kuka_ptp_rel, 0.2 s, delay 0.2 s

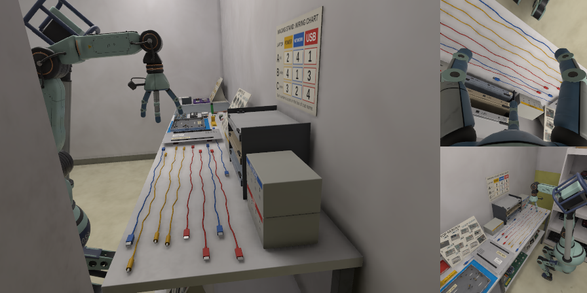R joints -2 -7 82 0 92 -88, 404 10 274, 0 0 -100, 0 100 0, 142, tips 0 -82 147, 71 41 147, -71 41 147. Torso joints 48. Base. Camera 536 -974 448, 8 95 -31, 99 -10 -6

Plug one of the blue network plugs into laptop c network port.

PTP_REL {A1 2.41, A2 1.24, A3 -0.13, A4 -0.39, A5 -0.58, A6 -0.34}
GRIP(131.2)
SET_thumb({thumb_x 0.0, thumb_y 12.0, thumb_z 0.0})
SET_index({index_x -10.0, index_y -6.0, index_z 0.0})
SET_middle({middle_x 10.0, middle_y -6.0, middle_z 0.0})
